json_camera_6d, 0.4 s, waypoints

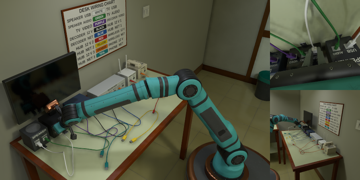R -403 220 1259, -49 48 73, -59 44 -68, 15. Base. Camera 915, 0 -84 -54
{"arm": {"position": [-0.403, 0.220, 1.259], "rotation": [0.644, 0.762, -0.068, -0.590, 0.437, -0.678], "gripper": 0.015}, "base": [0.000, 0.000, 0.000]}

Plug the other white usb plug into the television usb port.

{"arm": {"position": [-0.411, 0.214, 1.264], "rotation": [0.641, 0.764, -0.066, -0.590, 0.436, -0.679], "gripper": 0.000}, "base": [0.001, 0.000, 0.000]}
